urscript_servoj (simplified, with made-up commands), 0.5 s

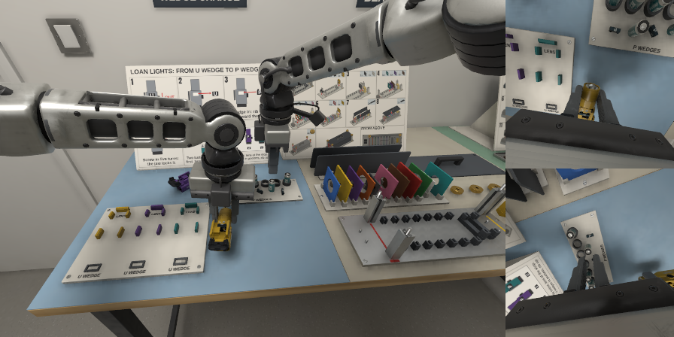R joints 121 6 -144 67 -37 66 129, 544 -104 89, 0 0 -100, -100 10 0, 14. L joints 101 14 -104 93 98 -81 70, 432 15 51, 3 5 -100, -12 -99 -5, 28. Torso joints 368. Base. Camera 127 -9 396, 80 -9 -60, -11 -99 0
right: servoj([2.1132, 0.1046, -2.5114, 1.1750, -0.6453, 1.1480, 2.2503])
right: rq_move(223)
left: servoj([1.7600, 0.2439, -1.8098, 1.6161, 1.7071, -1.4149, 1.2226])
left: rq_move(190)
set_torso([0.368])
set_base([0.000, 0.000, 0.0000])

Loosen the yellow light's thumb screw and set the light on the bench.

right: servoj([2.1096, 0.1019, -2.5132, 1.1736, -0.6448, 1.1455, 2.2514])
left: servoj([1.7148, 0.2319, -1.8586, 1.6092, 1.6587, -1.3521, 1.2323])
left: rq_move(163)
set_torso([0.369])
set_base([0.000, 0.000, -0.0001])
